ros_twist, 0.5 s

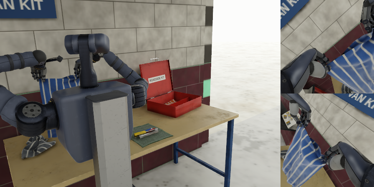R 560 -136 468, 31 22 -93, 76 53 38, 0, tips 16 48 121, 23 58 126, 4 52 124, -12 50 121, -27 52 109. L 555 76 468, 38 -5 -92, -92 12 -38, 0, tips 16 -43 122, 21 -58 125, 4 -55 124, -12 -52 121, -27 -54 110. Base. Camera -813 329 697, 80 -54 -25, -56 -82 -4

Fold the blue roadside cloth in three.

right_twist: {linear: {x: 0.044, y: -0.120, z: 0.004}, angular: {x: 0.00, y: 0.00, z: 0.00}}
right_gripper: {position: 0.000}
right_thumb: {thumb_x: 0.000, thumb_y: 0.000, thumb_z: 0.000}
right_index: {index_x: 0.000, index_y: 0.000, index_z: 0.000}
right_middle: {middle_x: 0.000, middle_y: 0.000, middle_z: 0.000}
right_ring: {ring_x: 0.000, ring_y: 0.000, ring_z: 0.000}
right_little: {little_x: 0.000, little_y: 0.000, little_z: 0.000}
left_twist: {linear: {x: 0.046, y: -0.117, z: 0.003}, angular: {x: 0.00, y: 0.00, z: 0.00}}
left_gripper: {position: 0.000}
left_thumb: {thumb_x: 0.000, thumb_y: 0.000, thumb_z: 0.000}
left_index: {index_x: 0.000, index_y: 0.000, index_z: 0.000}
left_middle: {middle_x: 0.000, middle_y: 0.000, middle_z: 0.000}
left_ring: {ring_x: 0.000, ring_y: 0.000, ring_z: 0.000}
left_little: {little_x: 0.000, little_y: 0.000, little_z: 0.000}
cmd_vel: {linear: {x: 0.000, y: 0.000}, angular: {z: 0.000}}
